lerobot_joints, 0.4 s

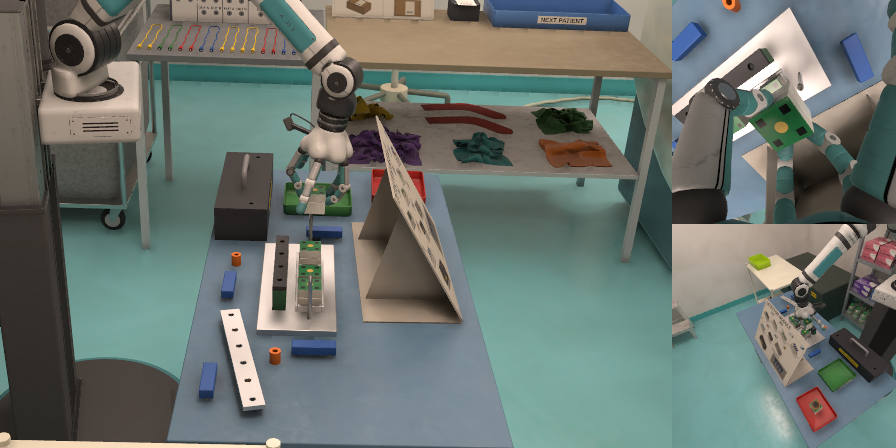R joints 29 37 96 -4 56 -19, 513 -270 985, -17 3 -99, 98 -13 -17, 43, tips 0 -30 146, 108 -35 132, 16 25 145, -16 25 145, -112 -36 129. Torso joints 760. Base. Camera 204 -1991 1802, 18 87 -45, 98 -18 4
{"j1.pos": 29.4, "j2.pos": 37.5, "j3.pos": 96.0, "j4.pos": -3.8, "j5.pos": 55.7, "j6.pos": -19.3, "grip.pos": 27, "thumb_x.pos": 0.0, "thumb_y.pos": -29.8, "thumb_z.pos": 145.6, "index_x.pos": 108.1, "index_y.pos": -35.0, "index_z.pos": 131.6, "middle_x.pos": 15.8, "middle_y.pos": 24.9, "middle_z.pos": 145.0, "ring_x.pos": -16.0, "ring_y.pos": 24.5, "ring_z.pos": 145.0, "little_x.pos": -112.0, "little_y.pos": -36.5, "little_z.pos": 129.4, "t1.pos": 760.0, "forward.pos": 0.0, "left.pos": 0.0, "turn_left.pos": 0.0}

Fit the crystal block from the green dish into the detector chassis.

{"j1.pos": 36.5, "j2.pos": 45.6, "j3.pos": 89.3, "j4.pos": -5.6, "j5.pos": 53.9, "j6.pos": -23.7, "grip.pos": 18, "thumb_x.pos": 0.0, "thumb_y.pos": -8.6, "thumb_z.pos": 134.7, "index_x.pos": 111.2, "index_y.pos": -35.9, "index_z.pos": 128.7, "middle_x.pos": 10.9, "middle_y.pos": 7.0, "middle_z.pos": 137.0, "ring_x.pos": -11.5, "ring_y.pos": 5.9, "ring_z.pos": 136.9, "little_x.pos": -111.9, "little_y.pos": -36.5, "little_z.pos": 129.5, "t1.pos": 760.1, "forward.pos": 0.0, "left.pos": -0.1, "turn_left.pos": 0.0}
